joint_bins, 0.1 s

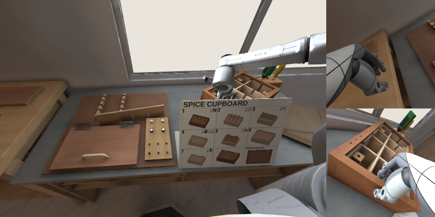R joints 92 78 -110 104 -116 76 -59, 561 -449 88, 0 0 -100, 36 -93 0, 19, tips 16 33 134, 26 68 136, 7 69 135, -11 44 71. L joints 11 79 3 117 66 -77 34, 567 530 222, 0 0 -100, -100 -8 0, 24, tips 15 -30 134, 26 -70 135, 6 -70 136, -11 -44 71. Torso joints 685. Base. Head -13 46. Camera 133 -18 585, 67 -16 -72, -23 -97 0

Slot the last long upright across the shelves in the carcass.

128 128 128 128 128 128 128 8 128 131 126 128 127 128 128 126 127 128 128 128 128 128 128 128 128 128 128 59 128 128 128 128 128 128 128 128 128 128 128 128 128 128 128 128 128 128
